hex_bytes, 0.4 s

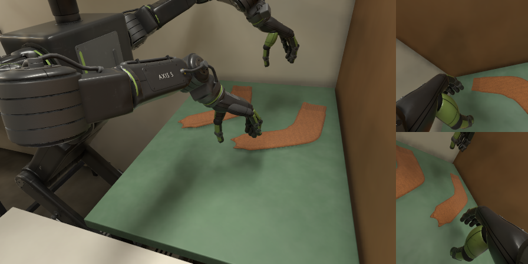R 69 386 573, 4 100 0, 94 -4 34, 65, tips 15 7 124, 21 86 126, 4 87 125, -12 87 122, -28 92 108. L 238 285 823, 4 100 0, -98 4 -17, 65, tips 15 -6 124, 21 -86 126, 4 -87 125, -12 -88 122, -28 -92 108. Base. Camera 1271, -4 55 84, 100 7 0

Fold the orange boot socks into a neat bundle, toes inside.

8E78EB8808048028E39E07FF8748008007AC80080177980180077E8007F975E7F884960F9BE8087F063D9CA7FF792800800854800800887801800882800801893803800800800
